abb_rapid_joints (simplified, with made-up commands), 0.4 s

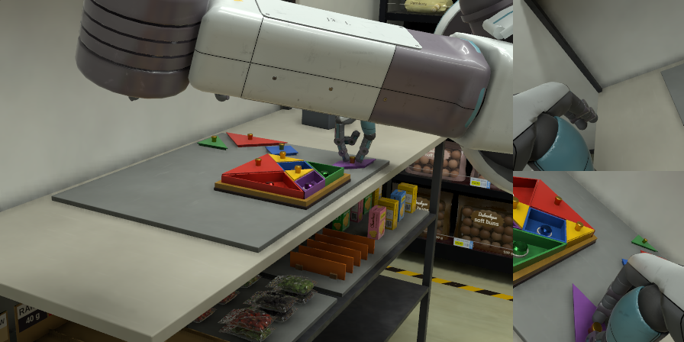R joints -32 44 68 113 80 -63 -17, 323 -737 43, 0 -1 -100, 100 -8 0, 3, tips 22 41 153, 24 74 155, 8 54 93. L joints 128 27 -79 122 70 -101 91, 597 -63 325, 0 0 -100, -100 0 0, 119, tips 22 14 152, 30 -130 154, 6 -130 154. Torso joints 443. Camera 280 1070 549, 15 -94 -30, -99 -17 2
T_ROB_R: MoveAbsJ [-32.5,44.3,67.7,113.5,79.8,-62.7,-16.5], v10, fine, tool0;
T_ROB_R: g_MoveTo 3.1;
T_ROB_R: Set_thumb [21.5,40.6,153.2];
T_ROB_R: Set_index [24.0,73.9,155.1];
T_ROB_R: Set_middle [8.4,54.3,93.0];
T_ROB_L: MoveAbsJ [127.9,26.8,-79.3,122.0,69.8,-100.6,91.2], v10, fine, tool0;
T_ROB_L: g_MoveTo 119.0;
T_ROB_L: Set_thumb [21.5,13.6,151.9];
T_ROB_L: Set_index [29.9,-129.6,153.6];
T_ROB_L: Set_middle [5.8,-130.2,154.5];
Set_torso [443.4];

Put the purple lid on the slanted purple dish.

T_ROB_R: MoveAbsJ [-32.8,44.7,69.5,114.1,80.4,-64.1,-15.8], v40, fine, tool0;
T_ROB_R: g_MoveTo 0.0;
T_ROB_R: Set_thumb [22.5,45.6,151.2];
T_ROB_R: Set_index [24.9,67.8,152.9];
T_ROB_R: Set_middle [8.4,54.4,87.8];
T_ROB_L: MoveAbsJ [127.9,26.8,-79.3,122.1,69.8,-100.6,91.2], v10, fine, tool0;
